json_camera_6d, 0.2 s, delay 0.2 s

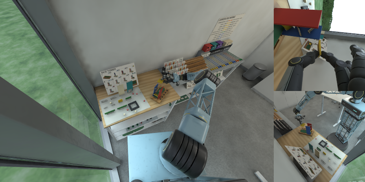R 291 -123 1183, -99 13 11, -16 -56 -82, 1, tips 0 -13 176, 30 104 172, 0 11 178, -30 104 172. Camera 1086, 0 -60 -80
{"arm": {"position": [0.291, -0.123, 1.183], "rotation": [0.046, 0.821, -0.569, -0.163, -0.556, -0.815], "gripper": 0.001, "thumb": [0.000, -0.013, 0.176], "index": [0.030, 0.104, 0.172], "middle": [0.000, 0.011, 0.178], "ring": [-0.030, 0.104, 0.172]}}

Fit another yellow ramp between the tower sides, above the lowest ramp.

{"arm": {"position": [0.313, -0.086, 1.217], "rotation": [0.093, 0.867, -0.489, -0.049, -0.487, -0.872], "gripper": 0.000, "thumb": [0.000, -0.008, 0.174], "index": [0.030, 0.104, 0.172], "middle": [0.000, 0.004, 0.176], "ring": [-0.030, 0.104, 0.172]}}
